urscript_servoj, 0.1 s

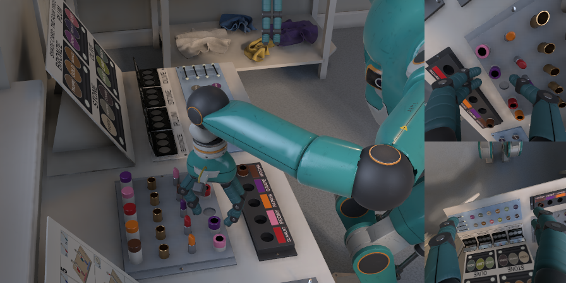R joints 137 55 -65 114 117 -100 4, 385 -48 256, 0 0 -100, 0 100 0, 126, tips 0 -75 146, 12 74 147, -12 74 147. L joints 85 83 -49 103 -90 93 22, 508 335 50, -4 1 -100, 94 -33 -4, 48, tips 0 33 145, 12 -32 146, -12 -32 147. Torso joints 317. Camera 518 1133 816, -1 -80 -60, -100 1 0
servoj([2.3925, 0.9618, -1.1392, 1.9958, 2.0482, -1.7449, 0.0769]) # right
rq_move(0) # right
set_thumb([0.000, -0.075, 0.146]) # right
set_index([0.012, 0.074, 0.147]) # right
set_middle([-0.012, 0.074, 0.147]) # right
servoj([1.4774, 1.4419, -0.8559, 1.8054, -1.5737, 1.6222, 0.3888]) # left
rq_move(157) # left
set_thumb([0.000, 0.033, 0.145]) # left
set_index([0.012, -0.032, 0.146]) # left
set_middle([-0.012, -0.032, 0.147]) # left
set_torso([0.317])

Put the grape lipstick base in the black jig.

servoj([1.4671, 1.4377, -0.8595, 1.8042, -1.5825, 1.6111, 0.3883]) # left
rq_move(172) # left
set_thumb([0.000, 0.028, 0.145]) # left
set_index([0.012, -0.027, 0.146]) # left
set_middle([-0.012, -0.026, 0.146]) # left
